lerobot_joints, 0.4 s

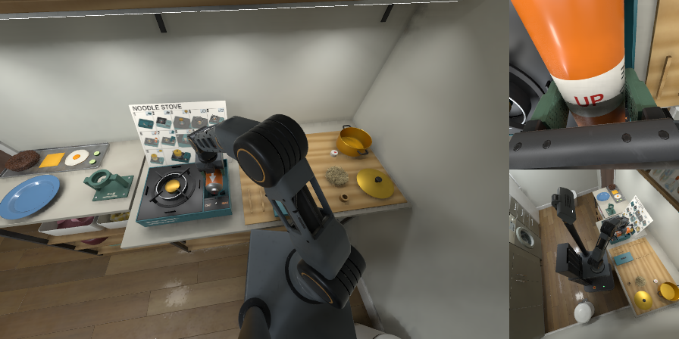R joints -48 36 92 0 52 36, 395 369 124, 0 -1 -100, 21 -98 1, 65. Torso joints 478. Base. Camera 12 172 715, 57 4 -82, 7 -100 0
{"j1.pos": -47.8, "j2.pos": 36.1, "j3.pos": 92.5, "j4.pos": -0.1, "j5.pos": 51.7, "j6.pos": 35.6, "grip.pos": 69, "t1.pos": 478.2, "forward.pos": 0.0, "left.pos": 0.0, "turn_left.pos": 0.0}

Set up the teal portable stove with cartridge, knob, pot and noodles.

{"j1.pos": -47.7, "j2.pos": 38.4, "j3.pos": 93.6, "j4.pos": -0.2, "j5.pos": 47.6, "j6.pos": 35.5, "grip.pos": 59, "t1.pos": 478.3, "forward.pos": 0.1, "left.pos": 0.0, "turn_left.pos": 0.0}
